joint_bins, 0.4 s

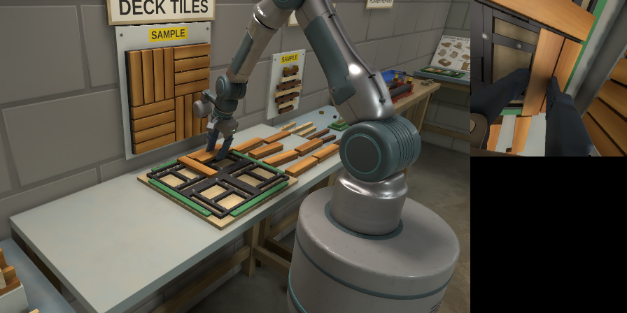R joints 11 37 110 11 15 69, 615 -97 48, 31 0 -95, 95 0 31, 34. Torso joints 196. Base. Camera -194 740 582, 58 -69 -43, -75 -66 5

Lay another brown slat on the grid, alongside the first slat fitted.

128 130 127 129 127 127 139 128 128 128 128
